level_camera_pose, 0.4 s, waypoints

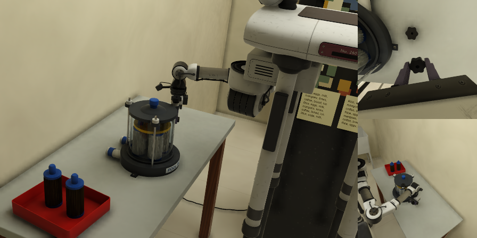R 56 776 1611, -1 100 1, 3 -1 100, 38. Base. Camera 880, 4 43 90, 100 -9 0
R514694653499600501503499600038 B500500500

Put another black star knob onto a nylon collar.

R509671648500600501468499595001
